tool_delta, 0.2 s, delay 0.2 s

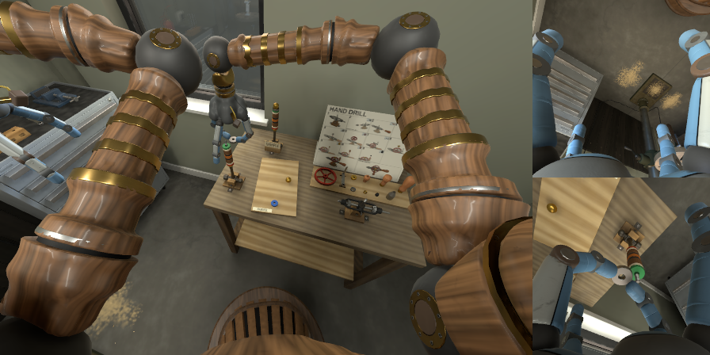R -122 475 554, 0 100 -1, -91 1 41, 25, tips 0 -21 163, 116 0 177, 0 23 163, -115 0 177. L -576 334 318, -2 100 5, 88 4 -47, 195, tips 0 110 179, 110 0 179, 0 -110 179, -110 0 179. Camera 761, 0 79 62, 100 0 0

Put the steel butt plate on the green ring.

R503539492500499500485t500506496i500500500m500490494r500500500 L500499501
